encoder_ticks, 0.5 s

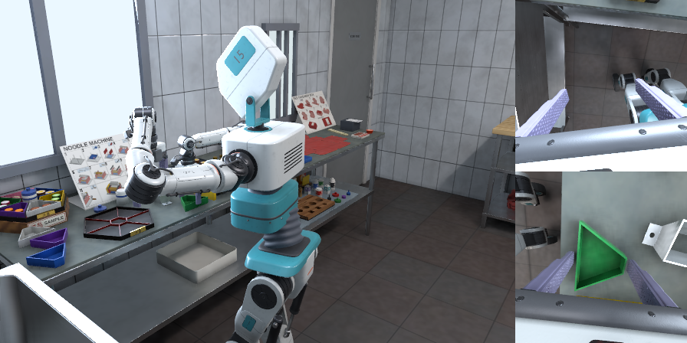R joints 83 33 -88 95 -96 89 -14, 479 -137 895, 0 0 -100, 97 -25 0, 102. L joints 125 76 -91 126 117 -111 55, 300 320 1106, 0 0 -100, 0 -100 0, 128. Torso joints 371. Base. Camera -579 1324 1626, 42 -85 -32, -90 -44 0
2990,2419,1047,3124,950,3058,1891,102,3467,2915,1016,3484,3384,785,2676,128,371,0,0,2048

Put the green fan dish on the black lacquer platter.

2984,2419,1045,3121,946,3051,1887,99,3467,2915,1016,3484,3384,786,2676,128,371,0,0,2048
